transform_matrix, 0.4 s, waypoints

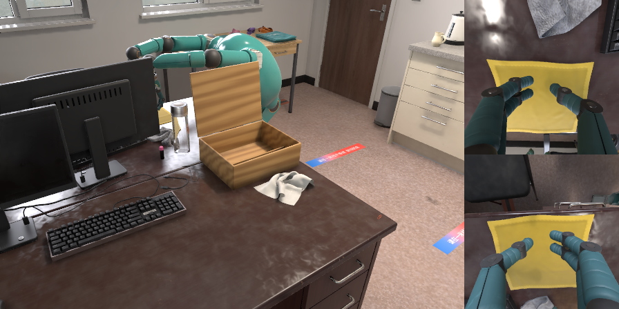R 673 -41 90, 0 -1 -100, -100 -1 0, 26, tips 0 -22 146, 12 21 147, -12 21 147. L 669 164 93, 1 0 -100, 100 0 1, 25, tips 0 22 146, 12 -21 147, -12 -21 147. Base. Camera 1271 1789 810, -48 -72 -51, -83 55 1
right matrix: 0.010 -1.000 0.003 0.673 -1.000 -0.010 -0.006 -0.041 0.006 -0.003 -1.000 0.090; gripper: 0.026; thumb: 0.000 -0.022 0.146; index: 0.012 0.021 0.147; middle: -0.012 0.021 0.147
left matrix: -0.001 1.000 0.011 0.669 1.000 0.001 0.001 0.164 0.001 0.011 -1.000 0.093; gripper: 0.025; thumb: 0.000 0.022 0.146; index: 0.012 -0.021 0.147; middle: -0.012 -0.021 0.147
base: 0.000 0.000 0.000

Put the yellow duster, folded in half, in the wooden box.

right matrix: 0.018 -1.000 0.003 0.673 -1.000 -0.018 -0.006 -0.041 0.006 -0.003 -1.000 0.084; middle: -0.012 0.020 0.147
left matrix: -0.010 1.000 0.005 0.669 1.000 0.010 -0.004 0.164 -0.004 0.005 -1.000 0.087; gripper: 0.027
